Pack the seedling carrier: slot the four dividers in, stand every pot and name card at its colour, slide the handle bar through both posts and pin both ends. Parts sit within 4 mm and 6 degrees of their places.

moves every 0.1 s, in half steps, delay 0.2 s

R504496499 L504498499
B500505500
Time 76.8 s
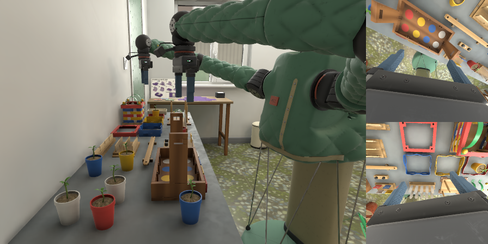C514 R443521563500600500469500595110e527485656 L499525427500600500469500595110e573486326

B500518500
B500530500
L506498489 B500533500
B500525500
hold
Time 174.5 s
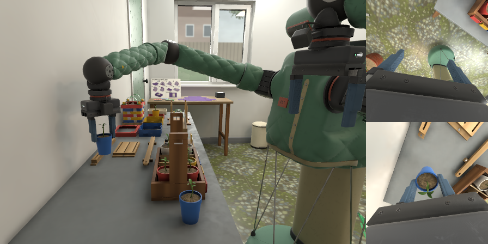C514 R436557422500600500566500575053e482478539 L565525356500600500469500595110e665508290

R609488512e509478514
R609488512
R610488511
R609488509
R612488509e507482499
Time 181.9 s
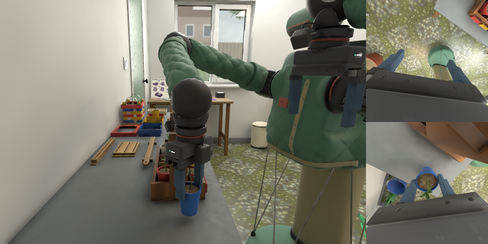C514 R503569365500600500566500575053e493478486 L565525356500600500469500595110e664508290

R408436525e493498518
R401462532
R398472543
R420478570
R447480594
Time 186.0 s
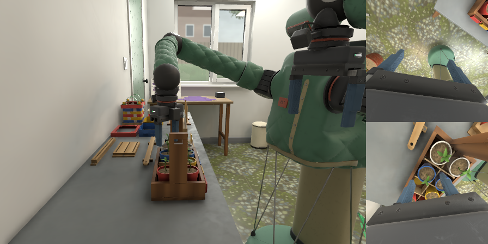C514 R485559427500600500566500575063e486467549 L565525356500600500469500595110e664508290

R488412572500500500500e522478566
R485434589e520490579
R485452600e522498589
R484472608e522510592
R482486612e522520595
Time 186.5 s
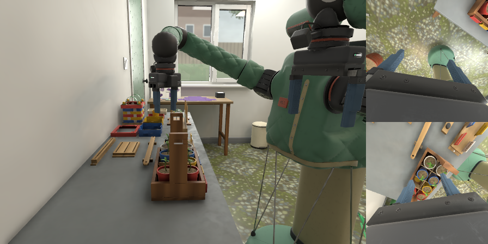C514 R483536442500600500567500575066e492459567 L565525356500600500469500595110e664508290

R481498613e523528596
R482504612e525530592
R481508613e529534590
R482510615e533536592
R482510612e536538589
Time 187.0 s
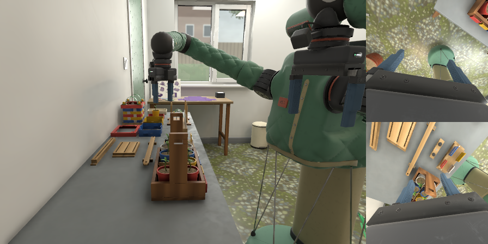C514 R478533470500600500567500575066e500463594 L565525356500600500469500595110e665508290

R482508615e540540587
R482508612e541542580
R481508613500500500503e544546580
R481508613e547546578
R481508616e550548575
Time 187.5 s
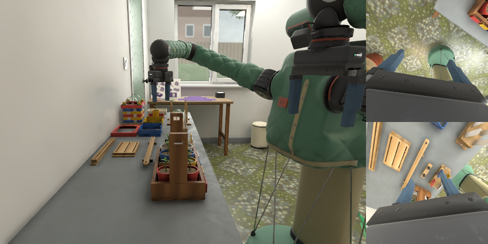C514 R472536499500600500567500574066e511473619 L565525356500600500469500595110e665508290

R482508612e550546566
R481508613e551552565
R481508613e551550559
R482510615e553550555
R482508612e551546548
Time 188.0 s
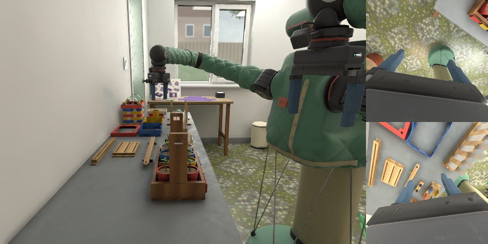C514 R467539527500600499567501575069e526486640 L565525356500600500469500595110e665508290

R484508610
R482506612
R482508612
R482508612
R481508610
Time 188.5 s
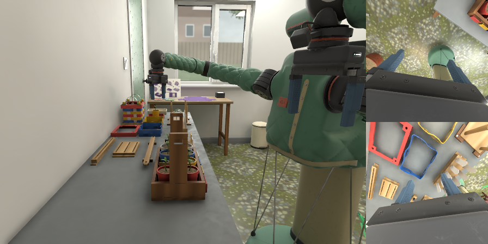C514 R462541556500600499567501574069e541500654 L565524356500600500469500595110e665508290

R482508609
R482506609501500501503
R482506609
R484508610
R485508609
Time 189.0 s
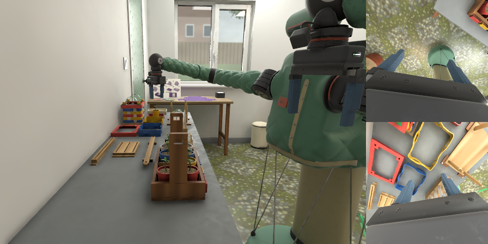C514 R457544585500600499567501575069e554512662 L565524356500600500469500595110e665508290

R482508612
R482510612
R484510608
R482516606e511516503 Le491500497
R482522603e509516503
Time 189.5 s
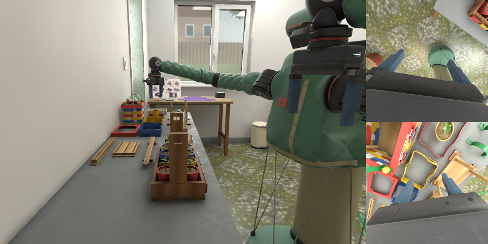C514 R452547614500600499567501575072e564520666 L565524356500600500469500595110e665508290

R484536599e507516501
R488548586
R495546548
R500538517
R501520501
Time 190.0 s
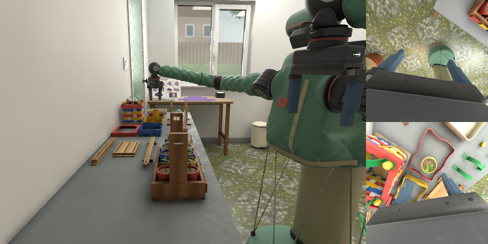C514 R447556640500600499567501574072e568524668 L565524356500600500469500595110e664508290

hold
hold
hold
hold
hold
R503496497
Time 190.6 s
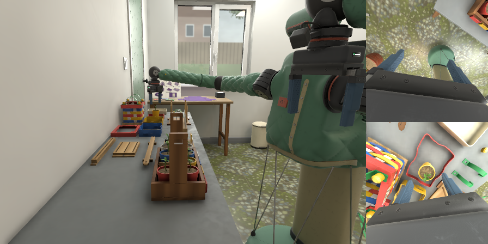C514 R447561642500600500567500574072e569525668 L565524356500600500469500595110e665509290

R503494494
hold
hold
hold
R501518499
R503542497
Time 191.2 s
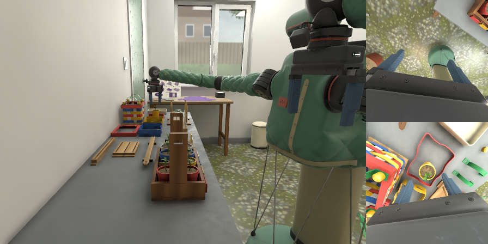C514 R447561641500600500567500575072e569525668 L565524356500600500469500595110e664509290

R503560497
R501560499
R501546499500500500500
R504532499
R504514499
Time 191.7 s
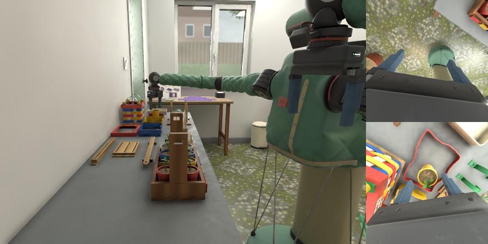C514 R446572641500600500567500574072e570526668 L565524356500600500469500595110e664508290

hold
hold
R501496499500500500478
hold
hold
hold
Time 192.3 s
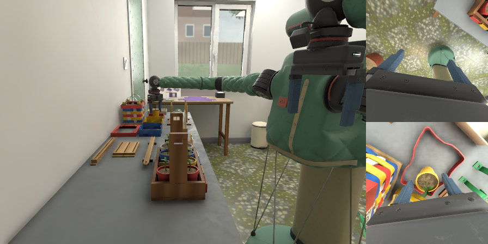C514 R447577641500600500567500574072e570526669 L565524356500600500469500595110e665509290

hold
hold
R503464497
R503432491
R506406472
R511404449
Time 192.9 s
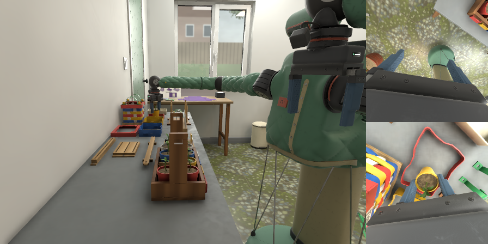C514 R447576641500600500567500574053e570526668 L565524356500600500469500595110e665509290

R515412425
R518430408
R519450395
R521462391
R521466385
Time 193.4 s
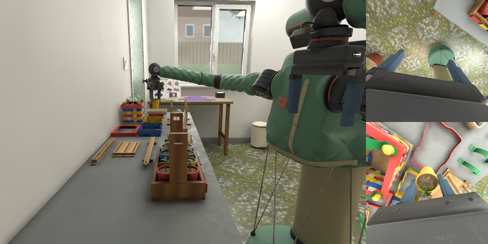C514 R449554627500600500567500574053e566522667 L565524356500600500469500595110e665509290

R521468388
R522466384
R522468387
R522468387e450458476 Le494500500
R521468385e446452472
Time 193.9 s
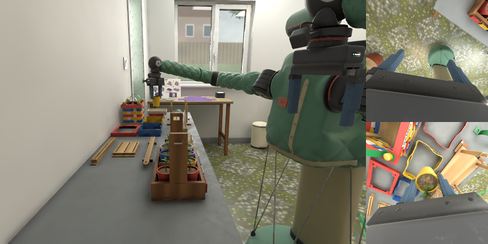C514 R454546599500600500567500574053e559516665 L565524356500600500469500595110e664508290

R521466385e446446469
R522468384e440448464 Le496496499
R521466391e440450461
R522466387e438444455
R522468387
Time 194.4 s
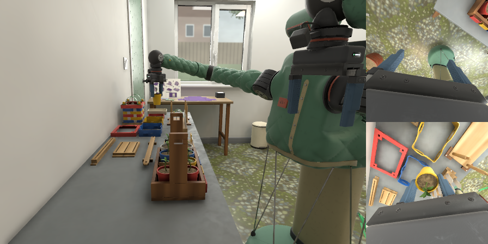C514 R459539570500600500567500574053e547505658 L565525356500600500469500595110e664509290

R522468387
R522468387
R521470388e435440435
R519468387e436436431
R522468387e436440425
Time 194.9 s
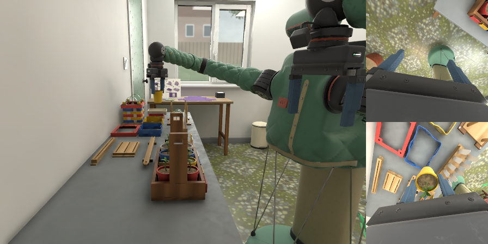C514 R464532541500600500567500574053e532492646 L565524356500600500469500595110e665508290

R522470387e437446421
R522474390e440448418
R521476388e442448411
R519478390e444452408
R521482388e446456404
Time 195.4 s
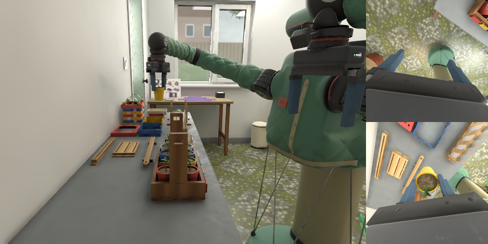C514 R469525511500600500567500574053e517477628 L565525356500600500469500595110e665508290

R521484388e447460400
R521490391e451464398
R522492387e453468394
R521496388e457472393
R521500391e458478391
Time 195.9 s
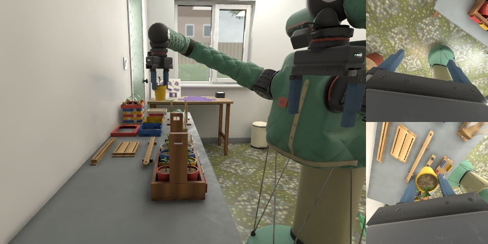C514 R474522482500600500567500574053e505465604 L565525356500600500469500595110e665508290

R521504388e460482387
R521510388e464486386
R521514391e468492387
R521518391e470498383
R519520392e474502384
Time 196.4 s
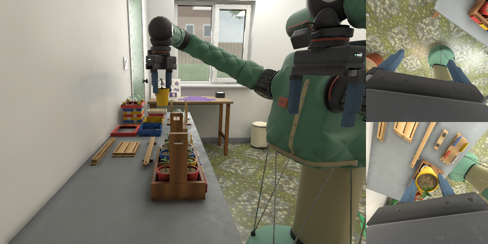C514 R479523452500600500567500574053e496458577 L565525356500600500469500595110e665508290

R521526394e477508381
R519538398e478516386
R516554407e478528391
R512572425e480538407
R511590443e478546422
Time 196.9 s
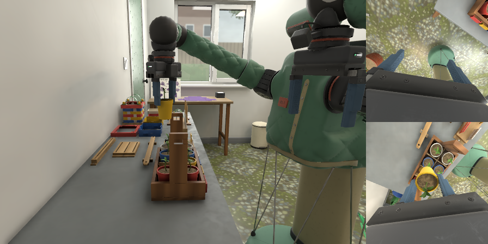C514 R484530423500600500567500574053e490458549 L565525356500600500469500595110e664508290

R507602467e477554444
R506602486e477556461
R501582499e481548473
R501556501e487536479
R501526504e493522484
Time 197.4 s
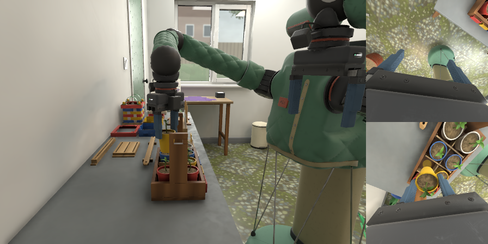C514 R486554410500600500567500574053e485468533 L565525356500600500469500595110e664508290

hold
R501494501
hold
hold
hold
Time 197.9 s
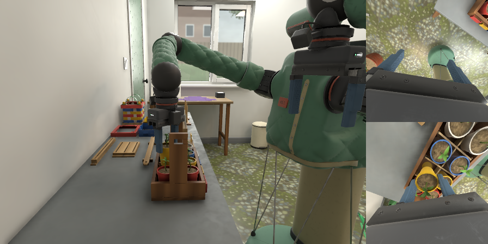C514 R486562409500600500567500575053e484471532 L565525356500600500469500595110e664508290

R500496506
R499498507
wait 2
R503496503
hold
R503502503
R501520501
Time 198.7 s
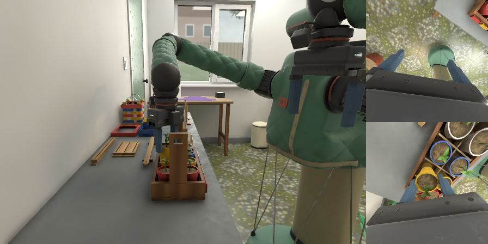C514 R486562410500600500567500574053e484471532 L565525356500600500469500595110e664508290

R503538503
R503548503
R503544503
R501532501
R500518503
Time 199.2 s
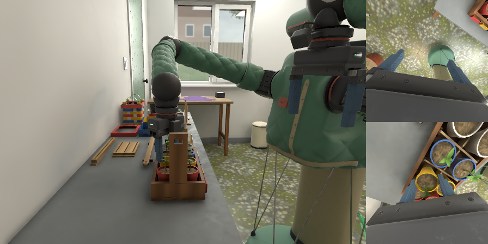C514 R486570410500600500567500574053e483475531 L565525356500600500469500595110e664508290

hold
R501502504500500500510
hold
R501498501
hold
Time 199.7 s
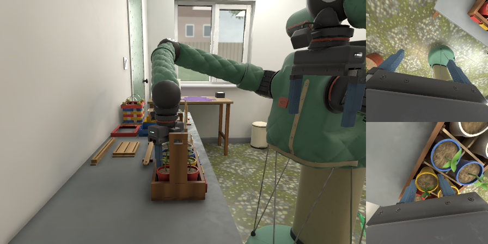C514 R486574410500600500567500574054e482478530 L565525356500600500469500595110e664508290

hold
hold
R503472503e503492494
R501446504499498501500e507478501
R503418511499490501500e510468513
R506406525500484500497e510468527
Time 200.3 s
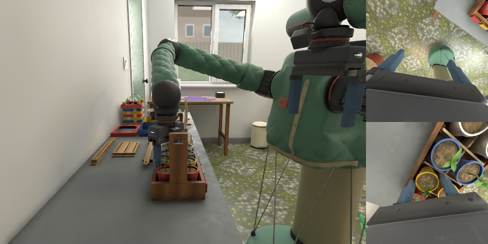C514 R486573410500600500567500574063e482477530 L565525356500600500469500595110e664508290

R507398544500478500500e512466545
R509404559500476500500e512470559
R513418575501478499500e512478568
R515426585501478499496e513482578
R515438593501478499500e515488585
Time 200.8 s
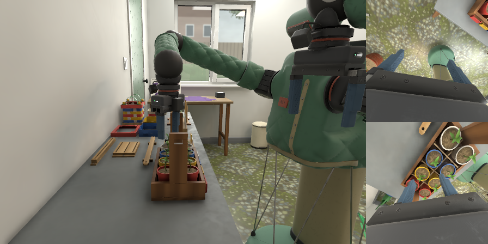C514 R487551418499600499555501583060e486467542 L565525356500600500469500595110e664508290

R515442599500478500500e516492592
R518448602500478500500e519498595
R518454602501478499500e520502590
R518468605501478499500e522510592
R516480609500478500497e525518597
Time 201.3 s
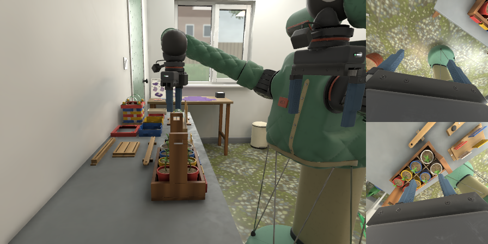C514 R491535441500600499538501593056e491462567 L565524356500600500469500595110e664508290

R516508606500478500500e522532595
R516534597501480499496e516544583
R513564581501480499500e509552565
R510584561503480500500e499556544
R507598541501480501500e490556524
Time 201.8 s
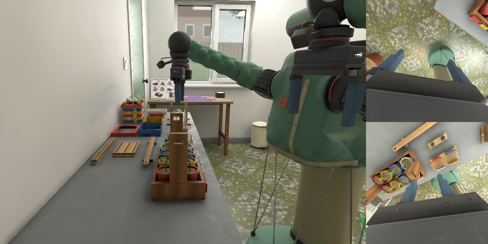C514 R495534467500600499519501598052e498467594 L565524356500600500469500595110e665508290

R506602525500478500500e484554510
R503604514500478500500e480552497
R503598508500480500500e479552490
R501572504500488500500e482540487
R500546503e486528489
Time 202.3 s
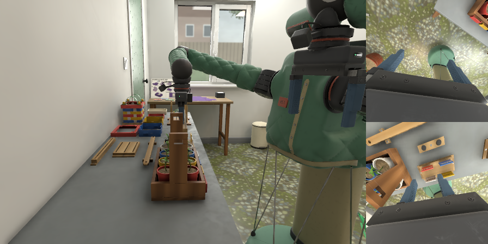C514 R496559477500600500500500600052e496481601 L565525356500600500469500595110e665508290

R500522503e491514492
hold
hold
hold
R501498501
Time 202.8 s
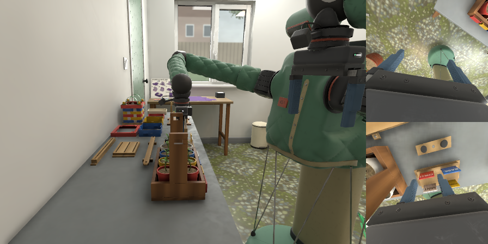C514 R496571478500600500495500600052e494486600 L565525356500600500469500595110e665508290

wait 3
R503512503
R501526501
R501534501
R500528503
R503516503
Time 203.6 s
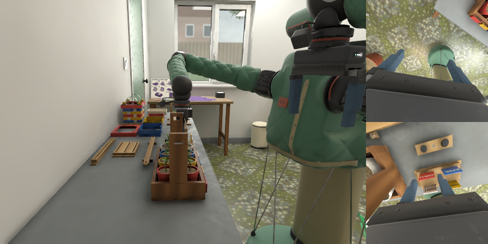C514 R497573477500600500495500600052e493488600 L565525356500600500469500595110e665508290

hold
R501498501
R500498503499498501460
R500498503500498500460
R500498503500500500460
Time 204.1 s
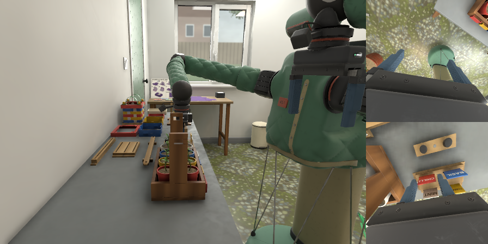C514 R497578477500600500495500600052e493490599 L565525356500600500469500595110e665508290

R501498501500500500490
R501498501500500500490
R501498501500500500490
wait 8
R501478501
R503454500e504478499
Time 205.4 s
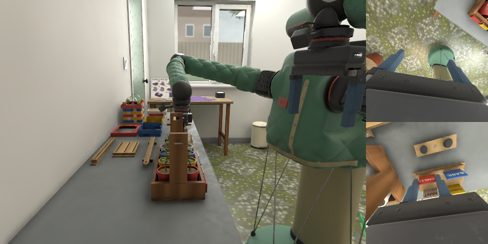C514 R496578477500600500494500600043e492490599 L565525356500600500469500595110e665508290

R507428496e507464496
R513416487e506456489
R530416464
R545426440
R559452420
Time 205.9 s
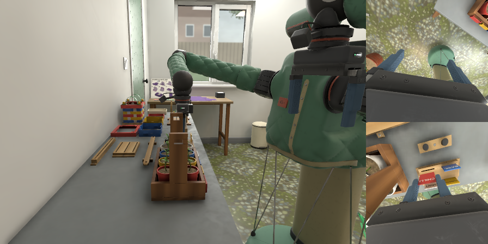C514 R497565476500600500494500600043e494484599 L565524356500600500469500595110e665508290

R563470411e470464391
R565488406e470470383
R560494402e471478379
R549500399e474490376
R538498394e478492371
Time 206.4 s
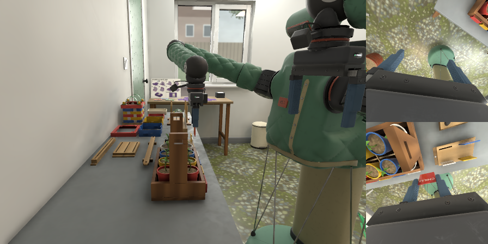C514 R511554455500600501494499600043e489472576 L565525356500600500469500595110e665508290

R523498391e484496374
R514498387e488502376
R499498387e492510380
R490500388e495514388
R484506388e498520388
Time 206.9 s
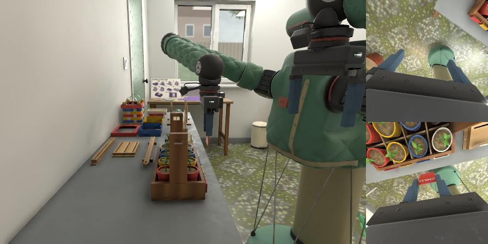C514 R520554427500600501494499600043e485469544 L565525356500600500469500595110e664508290

R482516393e501526391
R485534412
R488550438
R493550470
R497540492
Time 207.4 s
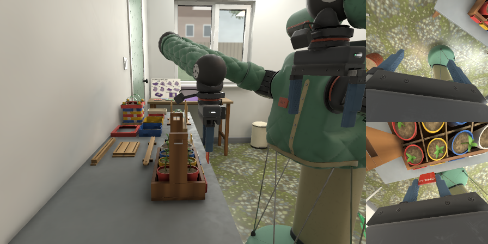C514 R517558399500600501494499600043e485473518 L565525356500600500469500595110e664508290

R500520503
hold
hold
R503498503
hold
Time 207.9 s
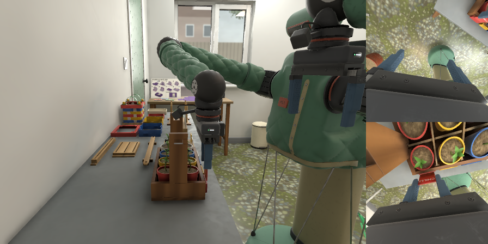C514 R515567395500600500494500600043e484479513 L565524356500600500469500595110e664508290

hold
hold
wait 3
R501496504
hold
hold
